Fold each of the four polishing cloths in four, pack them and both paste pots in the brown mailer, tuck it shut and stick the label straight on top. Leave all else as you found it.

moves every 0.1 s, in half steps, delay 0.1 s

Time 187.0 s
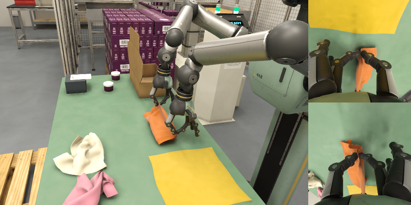C528 R512629486492600498596508526000t500488645i523578645m500504646r477578645e545531550 L527629430492600498404491474000t500511643i523422645m500495642r477422645e580529380

R527518507 L527518507499500502500
R527518507 L526518506
R527518507499500502500 L528518505e498504499
R528518505 L530518506
R530518506 L527518507499500502500
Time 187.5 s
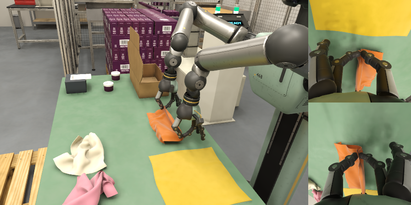C528 R518635488491600497596509526000t500488645i523578645m500504646r477578645e545533553 L534634431491600497404491474000t500511643i523422645m500495642r477422645e580530379

R527516507499500502500 L527516507
R524514505 L524512505
R518508503 L518508503
R510502502
hold
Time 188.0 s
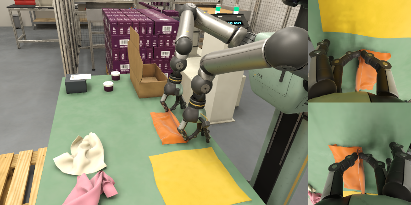C528 R524638489490599497596510526000t500488645i523578645m500504646r477578645e545535556 L539638433490599497404490474000t500511643i523422645m500495642r477422645e579531378

hold
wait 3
L501500498499500502500
hold
hold
hold
